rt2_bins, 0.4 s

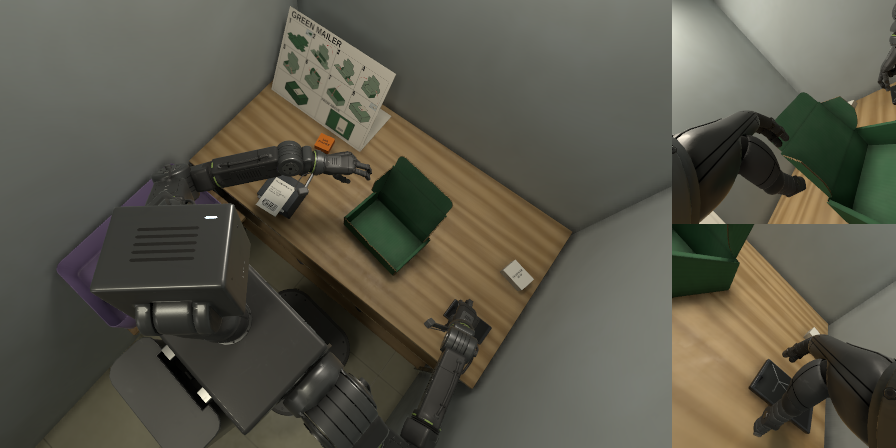R 444 -327 90, 0 0 -100, 100 9 0, 81, tips 13 -10 104, 20 87 105, 5 89 105, -9 34 55, -18 33 50. L 499 127 267, 39 -38 -84, -60 59 -54, 50, tips 12 -8 105, 20 -70 105, 5 -71 106, -8 -33 56, -18 -33 50. Base. Camera 131 -141 1223, 23 22 -95, 70 -72 1

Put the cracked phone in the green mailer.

0 141 109 127 127 127 126 0 128 128 128 128 128 128 128 128 128 128 128 128 128 128 128 128 128 128 128 128 128 97 128 128 128 128 128 128 128 128 128 128 128 128 128 128 128 128 128 128
